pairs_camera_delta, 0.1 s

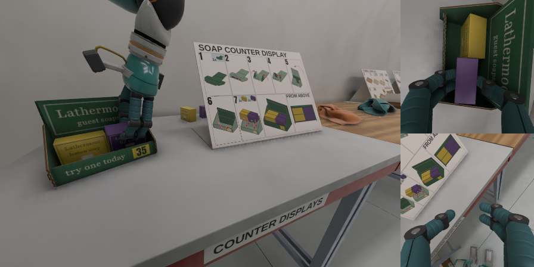R 323 -30 150, 1 49 87, 85 45 -26, 42, tips 0 -30 146, 12 29 147, -12 29 147. L -162 -14 296, -43 82 38, -61 -58 54, 30, tips 0 22 145, 12 -24 147, -12 -25 146. Base. Head 32 21. Camera 157, 0 -94 -35

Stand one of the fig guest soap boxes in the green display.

R: position x=+0 y=+0 z=+0 grip=+1 thumb thumb_x=+0 thumb_y=+0 thumb_z=+0 index index_x=+0 index_y=+0 index_z=+0 middle middle_x=+0 middle_y=+0 middle_z=+0 | L: position x=+0 y=+3 z=+1 grip=-15 thumb thumb_x=+0 thumb_y=-15 thumb_z=-5 index index_x=+0 index_y=+12 index_z=-3 middle middle_x=+0 middle_y=+11 middle_z=-3 | base forward=+0 left=+0 turn_left=+0.0
